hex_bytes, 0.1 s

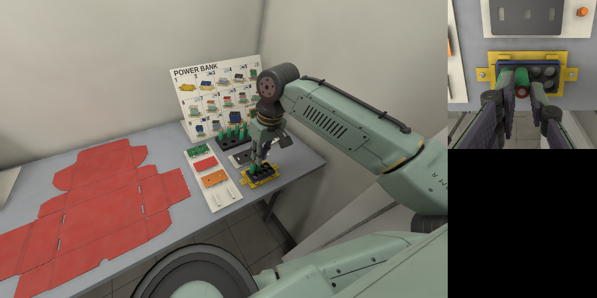R 119 393 348, 1 100 1, 89 -2 46, 16. Base. Head -22 46. Camera 489, 0 72 70, 100 0 0

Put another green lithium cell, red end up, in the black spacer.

800800800800800800C7C800800800800800
